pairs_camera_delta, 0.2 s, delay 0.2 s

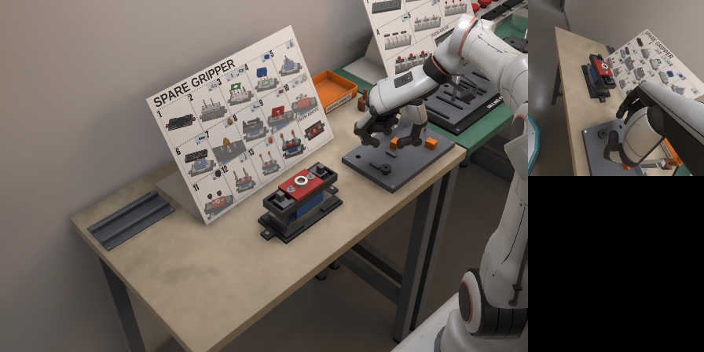R 276 -65 1323, 2 75 67, -100 -3 6, 19, tips 24 39 154, 24 95 157, 9 62 105, -14 57 94, -30 56 84. Base. Camera 942, -4 -74 -67

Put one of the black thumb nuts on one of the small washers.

position x=+3 y=+16 z=+15 rotation rx=+0.1 ry=+0.4 rz=-0.8 grip=+1 thumb thumb_x=+0 thumb_y=+0 thumb_z=+0 index index_x=+0 index_y=+0 index_z=+0 middle middle_x=+0 middle_y=+0 middle_z=+0 ring ring_x=+0 ring_y=+0 ring_z=+0 little little_x=+0 little_y=+0 little_z=+0 | base forward=+0 left=+0 turn_left=+0.0
